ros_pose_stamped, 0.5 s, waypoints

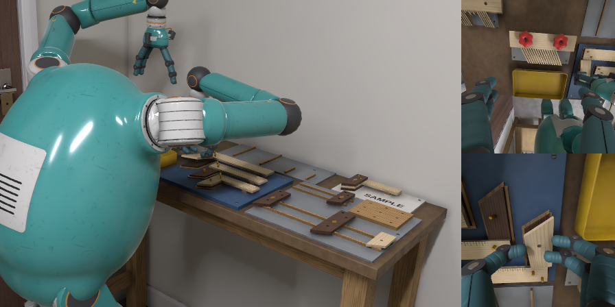R 410 -3 32, 3 3 -100, -2 100 2, 29, tips 0 -25 130, 12 27 132, -12 15 128. L 439 198 237, 0 0 -100, 0 -100 0, 126, tips 0 75 145, 12 -74 147, -12 -74 147. Base. Camera -854 -1062 640, 76 56 -34, 61 -79 5
right_pose: {position: {x: 0.4095, y: -0.0032, z: 0.0324}, orientation: {x: -0.011, y: 1.000, z: 0.012, w: 0.015}}
right_gripper: {position: 0.0287}
right_thumb: {thumb_x: 0.0000, thumb_y: -0.0248, thumb_z: 0.1296}
right_index: {index_x: 0.0115, index_y: 0.0267, index_z: 0.1318}
right_middle: {middle_x: -0.0115, middle_y: 0.0153, middle_z: 0.1282}
left_pose: {position: {x: 0.4388, y: 0.1984, z: 0.2367}, orientation: {x: -1.000, y: 0.000, z: 0.000, w: 0.002}}
left_gripper: {position: 0.1261}
left_thumb: {thumb_x: 0.0000, thumb_y: 0.0751, thumb_z: 0.1454}
left_index: {index_x: 0.0115, index_y: -0.0740, index_z: 0.1466}
left_middle: {middle_x: -0.0115, middle_y: -0.0740, middle_z: 0.1466}
base: {forward: 0.0000, left: 0.0000, turn_left: 0.000}

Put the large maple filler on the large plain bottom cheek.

right_pose: {position: {x: 0.4102, y: -0.0058, z: 0.0326}, orientation: {x: 0.012, y: 0.996, z: 0.018, w: 0.091}}
right_gripper: {position: 0.0146}
right_thumb: {thumb_x: 0.0000, thumb_y: -0.0187, thumb_z: 0.1266}
right_index: {index_x: 0.0115, index_y: 0.0139, index_z: 0.1269}
right_middle: {middle_x: -0.0115, middle_y: 0.0158, middle_z: 0.1283}
left_pose: {position: {x: 0.4387, y: 0.1982, z: 0.2371}, orientation: {x: -1.000, y: 0.000, z: 0.000, w: 0.000}}
base: {forward: -0.0009, left: 0.0000, turn_left: 0.000}
